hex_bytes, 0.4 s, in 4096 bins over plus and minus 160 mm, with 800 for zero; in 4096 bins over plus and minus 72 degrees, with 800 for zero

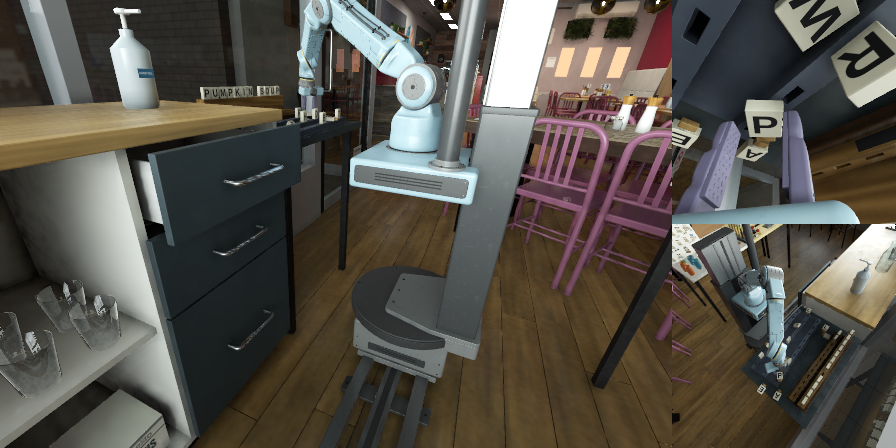R -132 124 1487, -9 99 14, -81 1 -59, 37. Base. Camera 982, 1 42 91, 100 -3 0

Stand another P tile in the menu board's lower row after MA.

7FD82381082E7CF97A7D1800800800
